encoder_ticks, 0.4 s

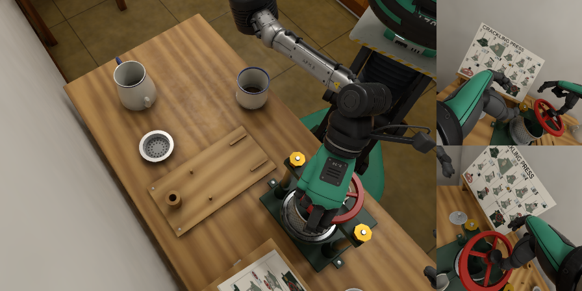R joints 84 23 -72 93 51 -83 54, 552 9 296, 0 0 -100, 98 20 0, 82, tips 12 -1 124, 23 96 126, 6 96 126, -10 40 66, -21 39 60. L joints 24 71 -21 111 100 -30 46, 528 208 322, 15 -89 -43, -99 -17 0, 53, tips 14 -13 125, 23 -80 126, 6 -81 126, -10 -40 66, -21 -39 60. Torso joints 309. Base. Camera 791 -35 917, -33 -27 -91, -58 81 -3
3004,2309,1228,3109,2633,1103,2667,82,12,-1,124,23,96,126,6,96,126,-10,40,66,-21,39,60,2316,2855,1814,3312,3189,1709,2568,53,14,-13,125,23,-80,126,6,-81,126,-10,-40,66,-21,-39,60,309,0,0,2048

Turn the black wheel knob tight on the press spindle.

3006,2271,1222,3096,2620,1091,2693,80,23,1,125,23,96,126,6,96,126,-10,40,66,-21,39,60,2318,2853,1812,3309,3189,1706,2567,53,14,-13,125,23,-80,126,6,-81,126,-10,-40,66,-21,-39,60,309,0,0,2049
